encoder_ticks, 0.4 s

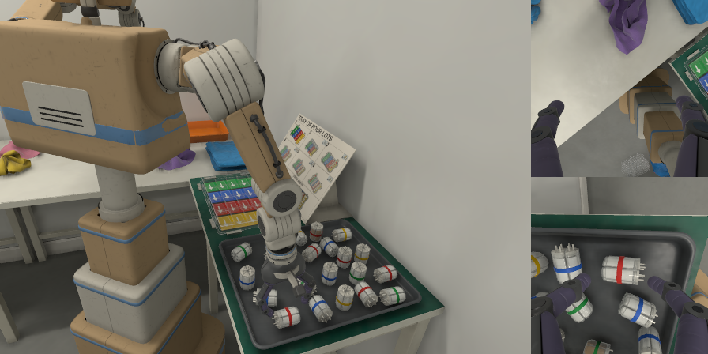R joints 77 147 -147 106 -16 -4 -88, -136 -566 64, 10 -13 -99, -61 78 -16, 66, tips 0 -42 146, 0 41 147. L joints 124 23 -111 90 -84 31 -118, 413 229 363, 0 0 -100, 0 -100 0, 126, tips 0 75 146, 0 -74 147. Torso joints 602. Base. Camera -632 -662 634, 85 28 -45, 34 -94 5
2922,3716,378,3256,1867,2003,1051,66,0,-42,146,0,41,147,3463,2314,781,3070,1095,2402,709,126,0,75,146,0,-74,147,602,0,0,2048

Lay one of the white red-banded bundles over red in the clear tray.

2916,3717,383,3260,1866,2005,1052,66,0,-42,146,0,41,147,3470,2313,778,3072,1096,2407,710,126,0,75,146,0,-74,147,591,0,0,2048
